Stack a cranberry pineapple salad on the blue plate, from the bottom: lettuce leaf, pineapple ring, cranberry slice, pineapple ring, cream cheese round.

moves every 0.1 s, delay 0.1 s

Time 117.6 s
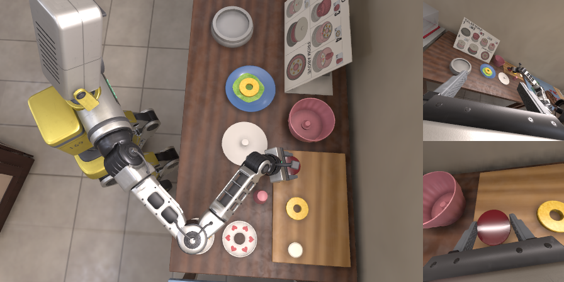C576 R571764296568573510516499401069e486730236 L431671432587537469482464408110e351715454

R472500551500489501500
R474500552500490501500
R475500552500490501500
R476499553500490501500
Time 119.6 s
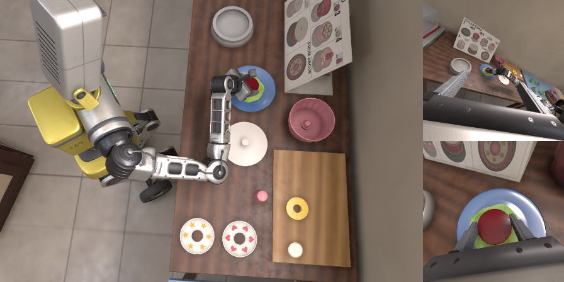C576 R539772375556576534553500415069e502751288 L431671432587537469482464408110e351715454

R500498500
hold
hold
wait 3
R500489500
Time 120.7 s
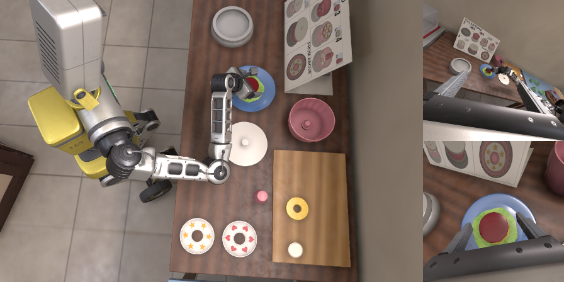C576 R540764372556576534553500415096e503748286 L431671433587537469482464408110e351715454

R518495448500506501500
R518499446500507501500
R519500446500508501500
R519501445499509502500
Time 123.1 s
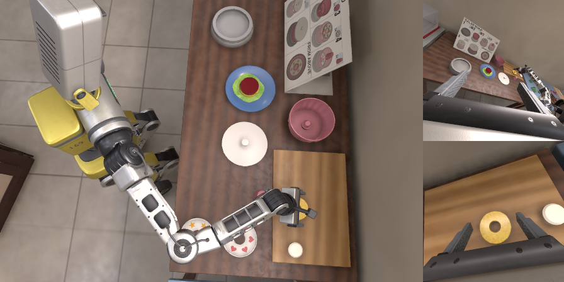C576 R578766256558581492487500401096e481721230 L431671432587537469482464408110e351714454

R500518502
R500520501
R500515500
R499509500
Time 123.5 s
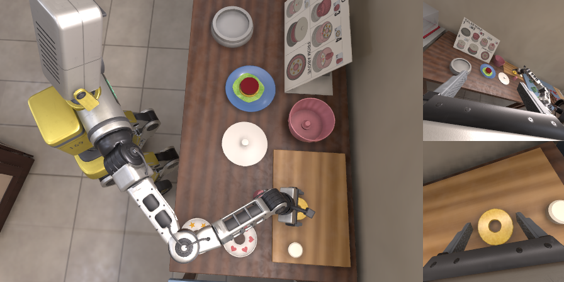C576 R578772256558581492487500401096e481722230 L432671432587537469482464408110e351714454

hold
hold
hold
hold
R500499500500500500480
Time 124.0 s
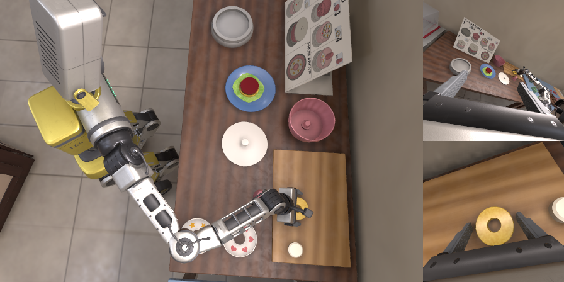C576 R578774256558581492487500401096e481722230 L431671432587537469482464408110e351714454

hold
hold
hold
R501499500
R501491500
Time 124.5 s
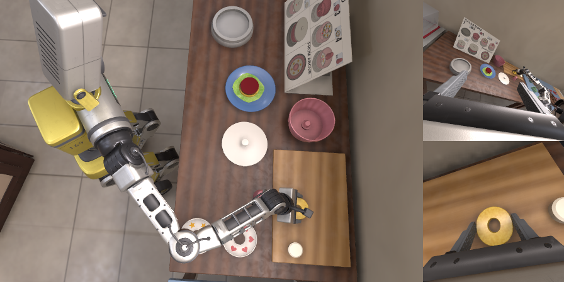C576 R578774256558581492487500401076e481722230 L431671432587537469482464408110e351714454

R500482501
R497478506
R496481511
R497488509
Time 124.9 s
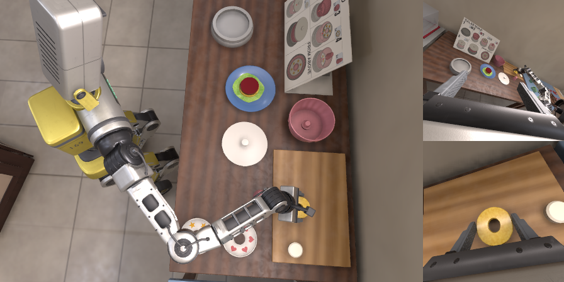C576 R577767258558581492487500401076e481721230 L431671432587537469482464408110e351714454

hold
hold
hold
R497499513500497500500
R492497527500494500500
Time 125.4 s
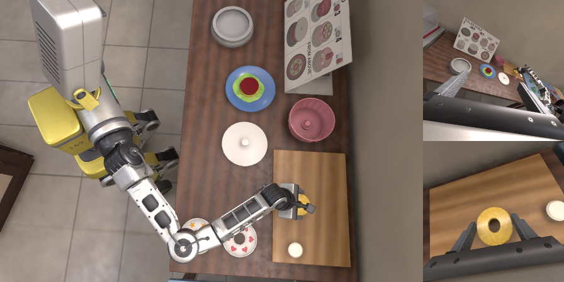C576 R577765259558581492487500401076e481721230 L431671432587537469482464408110e351714454

R487495539500492500500
R484494547500491500500
R483494553500491500500
R483493555500490500500
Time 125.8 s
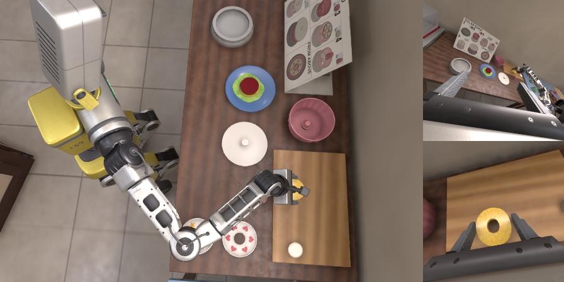C576 R572763275559581499498500400076e483723232 L431671432587537469482464408110e351714454

R482494555500489500500
R482495555500489500500e516515520
R482497556500489500500e517516523
R481499556500489500500e517516525
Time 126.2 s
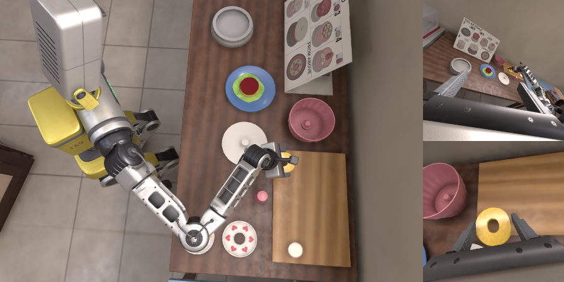C576 R565760298558581507513500401076e489731239 L431671432587537469482464408110e351715454

R481500555500489500500
R482500555501488500500
R481501556501488500500
R481501556500489500500
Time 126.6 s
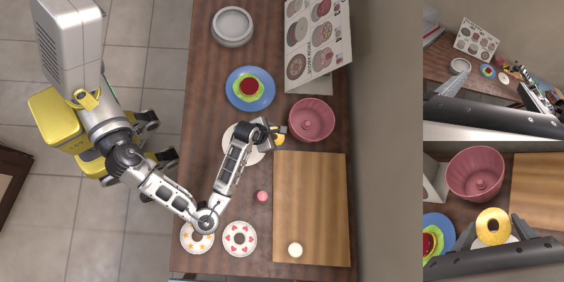C576 R557760322556581517529500404076e496737251 L431671432587537469482464408110e350714454

R481500555500490500500
R482501555500490500500
R481501555500491500500
R481501555500492500500
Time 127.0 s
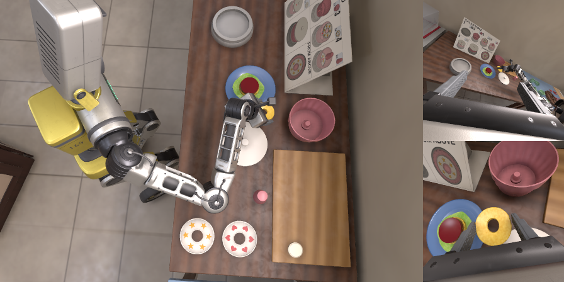C576 R549760346553581526544500410076e502742267 L431671432587537469482464408110e350714454

R482502552501494500500
R484504548501495500500
R487509537
R491515526
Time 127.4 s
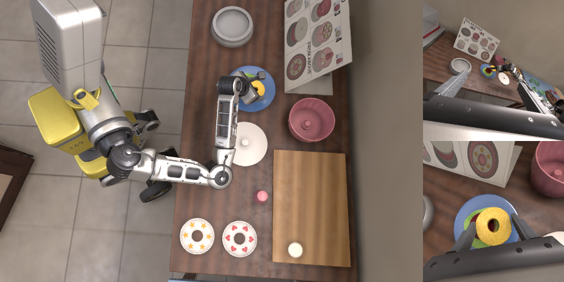C576 R541762368550581531552500415076e505745285 L431671432587537469482464408110e350714454

R495516513
R498513504
R500508500
hold
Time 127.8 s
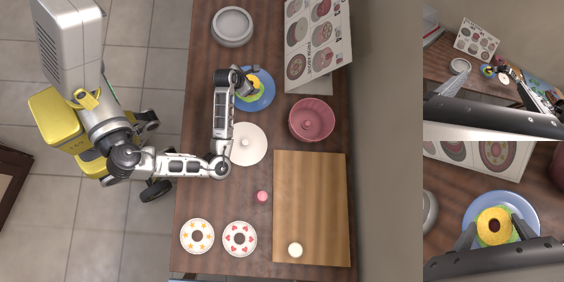C576 R539768375550581531553500415076e504747291 L432671432587537469482464408110e351714454

hold
R500500499
R500500499500500500517
R500499500
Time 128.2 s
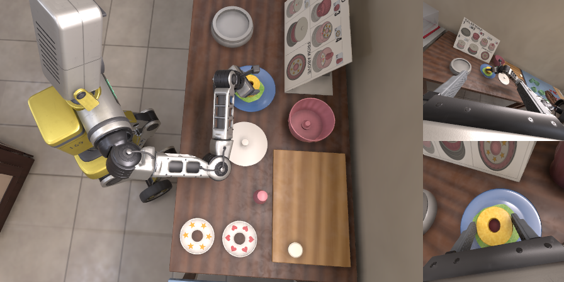C576 R539768375550581531553500415076e504748290 L431671432587537469482464408110e351714454

R500498500
hold
hold
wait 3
R500490500
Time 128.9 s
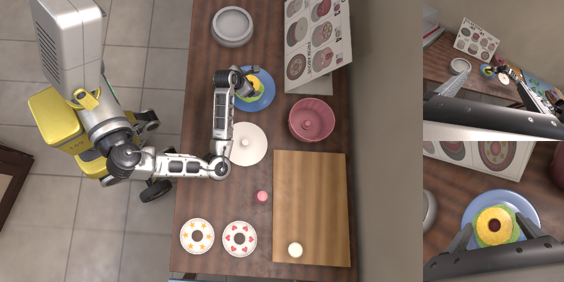C576 R539768375550581531553500415093e504747290 L431671432587537469482464408110e351714454

R501480496
R504477481
R509482464
R512488452500502500500
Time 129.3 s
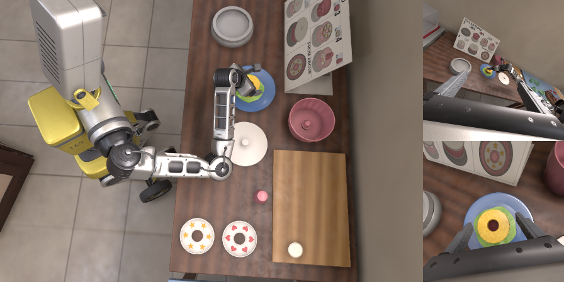C576 R539761372550581531553500415093e505745288 L431671433587537469482464408110e351714454

R513495447500504500500
R513499446499506501500
R513500445499507501500
R513501445500508500500
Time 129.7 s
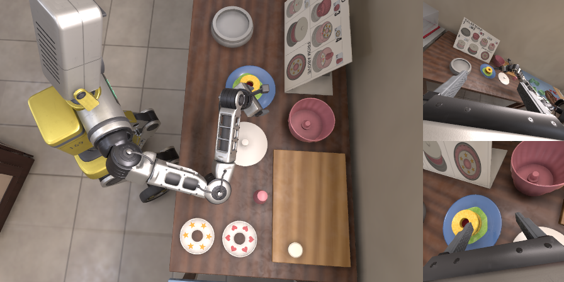C576 R545758350551581529548500412093e503742270 L431671432587537469482464408110e351715454

R513501445500508500500
R513500445500509500500
R513500445500510500500
R513500445499510500500
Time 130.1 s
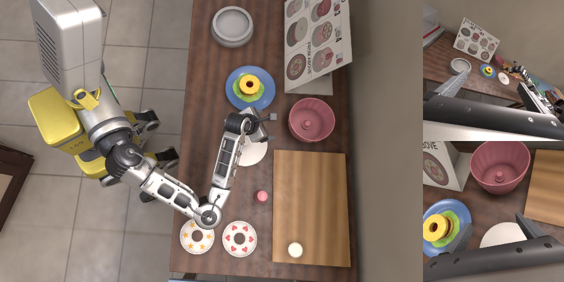C576 R550758327555581522537500407093e496738251 L431671432587537469482464408110e351715454

R513500445499510500500
R513500445500511500500
R513500444500511500500
R513500444500511500500
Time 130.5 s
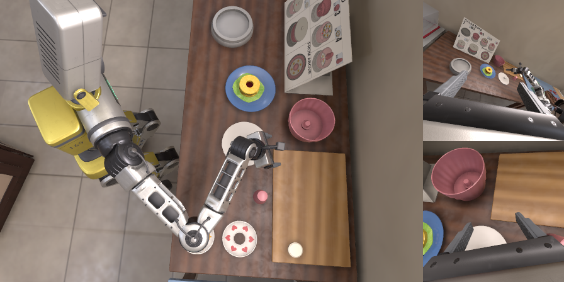C576 R556758303557581513523500403093e486728236 L431671432587537469482464408110e351715454

R513500445500511500500
R513500445500511500500
R512500445500511500500
R512500444500511500500
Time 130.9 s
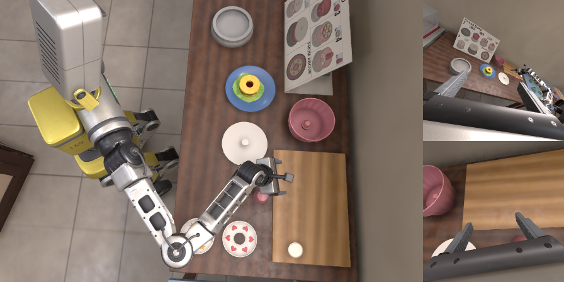C576 R561758279559581504507500400093e477714227 L431671432587537469482464408110e351715454

R513500444499510500500
R513501445499510500500
R512502445500510500500
R512504445500510500500
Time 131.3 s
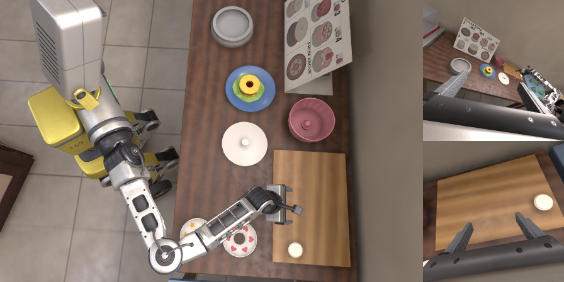C576 R566758255559581495491500400093e471704225 L431671432587537469482464408110e351714454

R512507446500509500500
R511511450500508500500
R509514454499508500500
R508513463499508500500
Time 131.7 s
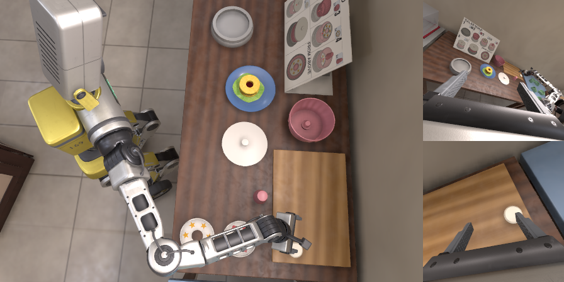C576 R571761233557581488478501402093e471703224 L431671432587537469482464408110e351714454

R506511473500506500500
R503506486500504500500
hold
hold
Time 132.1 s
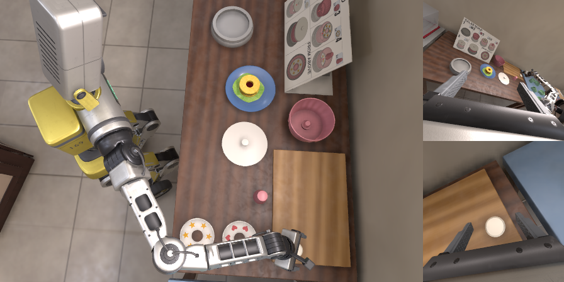C576 R574766220556581483470500405093e473707225 L432671432587537469482464408110e351714454

hold
hold
R500509501500500500470
R500518502
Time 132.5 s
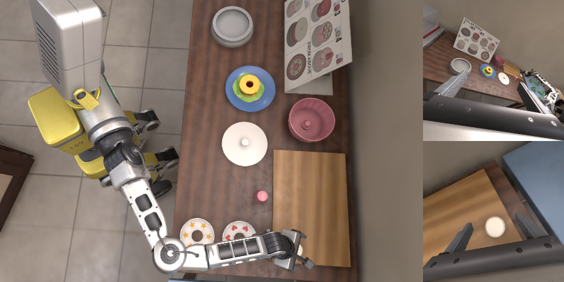C576 R574766221556581482469500405093e473707225 L431671432587537469482464408110e351714454

R500520502
R500515501
R499509500
hold
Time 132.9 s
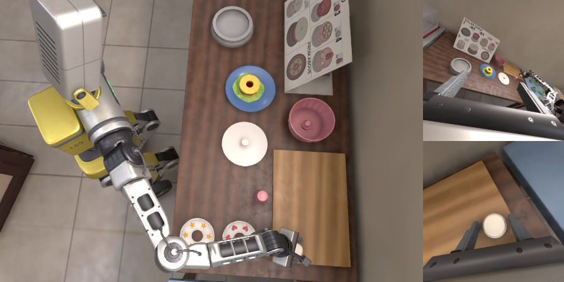C576 R574773221556581482469500405063e474709225 L431671432587537469482464408110e351714454

R500500500
hold
R500500500500500500497
hold
hold
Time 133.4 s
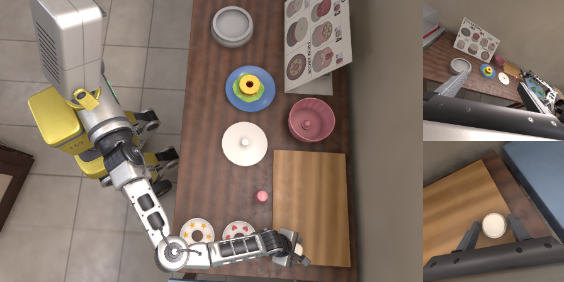C576 R574774221556581482469500405060e474709225 L431671432587537469482464408110e351714454

R500500500500500500497
hold
R500500500500500500497
hold
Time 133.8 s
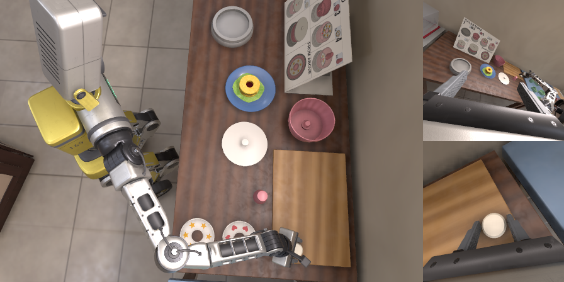C576 R574774221556581482469500405054e474709225 L431671432587537469482464408110e351714454

R500500500500500500497
hold
R500500500500500500497
hold
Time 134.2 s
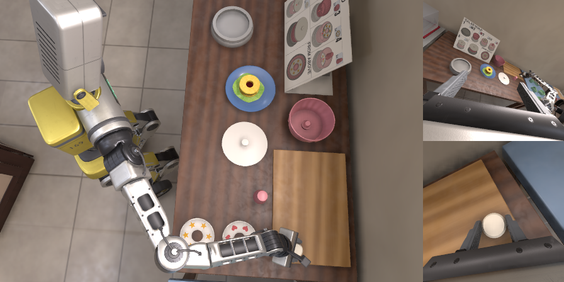C576 R574774221556581482469500405049e474709225 L431671432587537469482464408110e351714454

R500500500500500500497
hold
hold
R500498500
R500491500
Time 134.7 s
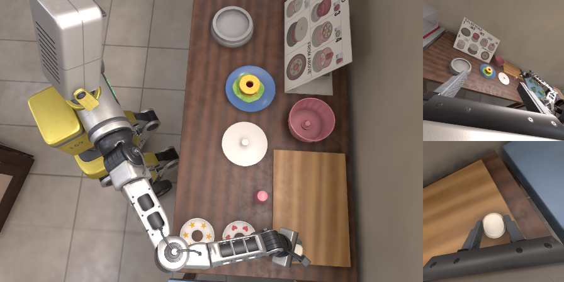C576 R574774221556581482469500405047e474709225 L431671432587537469482464408110e351714454

R500482502
R499478507500500500497
R498480511500500500496
R498488509
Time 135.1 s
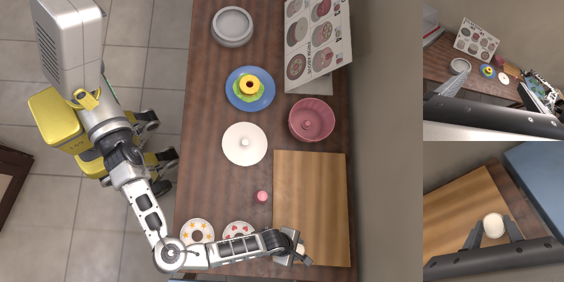C576 R573767223556581482469500405045e473707225 L431671432587537469482464408110e351714454

hold
hold
hold
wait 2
R499498512500497500500
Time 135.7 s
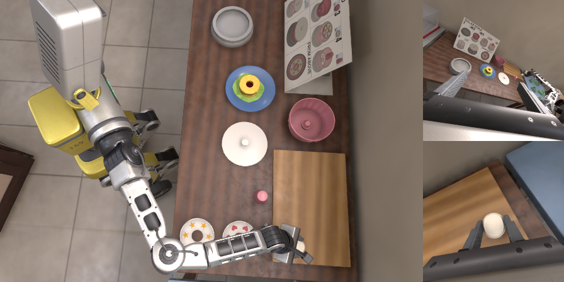C576 R573765225556581482469500405044e472706225 L431671432587537469482464408110e351714454

R498496526500494500500
R496494540500492500500
R495493548500492500500
R494492553500491500500
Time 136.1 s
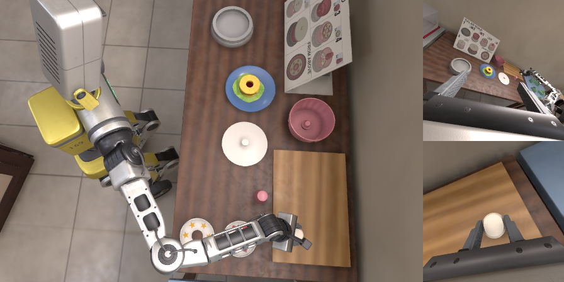C576 R572763237557581487478500403044e472705225 L431671432587537469482464408110e351714454

R493492556500490500500
R492492557500490500500
R492492556500490500500
R491493556501489500500
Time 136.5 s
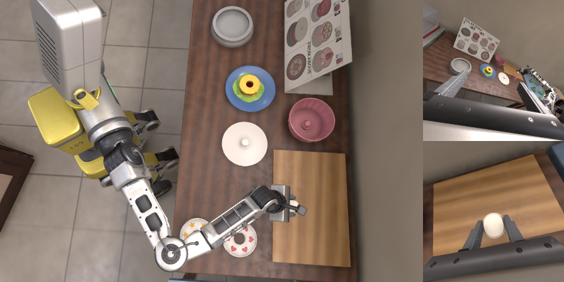C576 R569759261559581495491500400044e474709226 L431671432587537469482464408110e351714454

R490494556501488500500
R490496556500488500500e518528514
R490497556500489500500e520527518
R489499557500489500500e521525521
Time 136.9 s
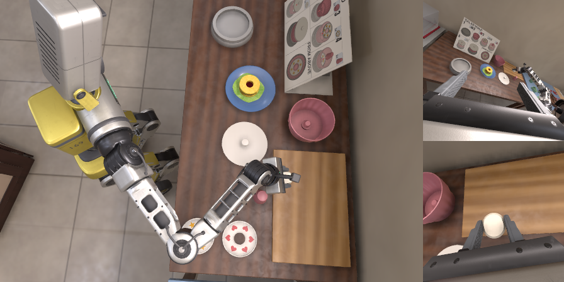C576 R565757285559581505509500400044e481721230 L431671432587537469482464408110e351714454

R487500556500488500500e521526525
R487501556500488500500e520523526
R487501556501489500500e520520529
R486500556500489500500e520519532
